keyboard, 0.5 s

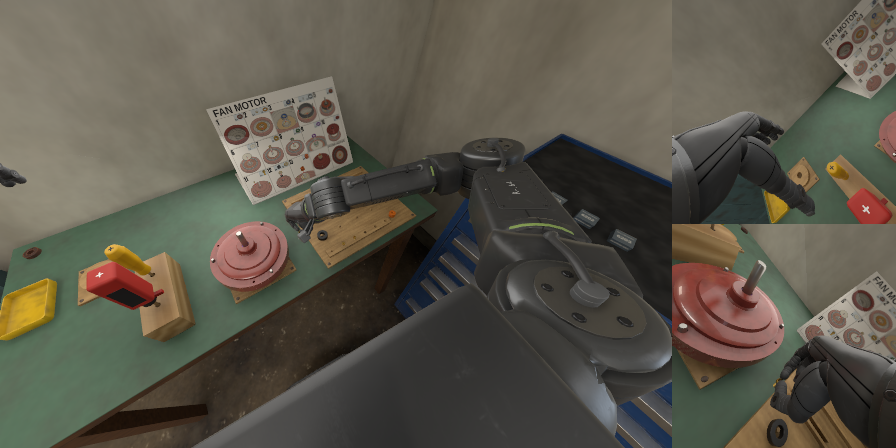R -96 497 347, 0 100 0, -80 0 60, 0, tips 15 29 90, 16 46 92, 5 36 57, -8 34 51, -18 34 46. L -445 220 202, 0 100 0, 46 0 -89, 81, tips 13 10 103, 18 -89 104, 3 -90 105, -11 -90 102, -24 -88 86. Base. Camera 568, 0 80 60, 100 0 0

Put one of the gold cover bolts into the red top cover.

R> a54 r3 w14 e15 L> a1
